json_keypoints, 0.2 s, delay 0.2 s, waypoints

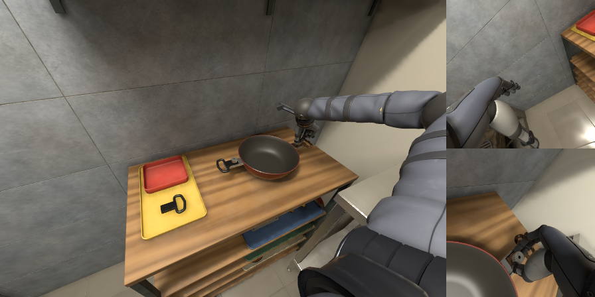R 497 -614 94, -1 0 -100, 29 -96 -1, 17, tips 16 31 124, 24 63 125, 6 63 125, -10 41 57, -22 41 51. L 351 447 257, 0 0 -100, -100 0 0, 96, tips 15 12 123, 21 -106 124, 4 -106 125, -13 -107 122, -28 -104 102. Base. Head -27 39. Camera 127 -39 529, 69 -35 -63, -45 -89 0
{"right": {"points": [497.6, -614.7, 214.2, 491.3, -596.5, 94.3, 502.1, -631.8, 94.1], "thumb": [15.5, 31.1, 124.0], "index": [23.5, 62.6, 124.7], "middle": [6.2, 63.4, 124.8], "ring": [-10.3, 41.2, 56.6], "little": [-21.7, 41.1, 51.2]}, "left": {"points": [351.4, 446.9, 376.7, 293.3, 446.8, 256.8, 409.3, 446.6, 256.6], "thumb": [15.0, 12.0, 123.1], "index": [21.1, -105.7, 124.2], "middle": [4.0, -106.2, 125.3], "ring": [-12.6, -106.9, 121.5], "little": [-28.2, -104.4, 102.2]}, "base": [0.0, 0.0, 0.000], "head": [-0.470, 0.681]}

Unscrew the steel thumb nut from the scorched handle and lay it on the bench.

{"right": {"points": [497.2, -614.5, 215.7, 487.9, -608.5, 95.7, 506.5, -620.2, 95.6], "thumb": [15.0, 46.0, 119.0], "index": [22.3, 55.3, 122.8], "middle": [5.8, 56.8, 122.8], "ring": [-10.3, 42.2, 56.1], "little": [-21.6, 41.9, 50.4]}, "left": {"points": [351.1, 447.1, 376.7, 293.1, 447.0, 256.7, 409.1, 446.9, 256.7]}, "base": [0.2, 0.0, 0.000]}
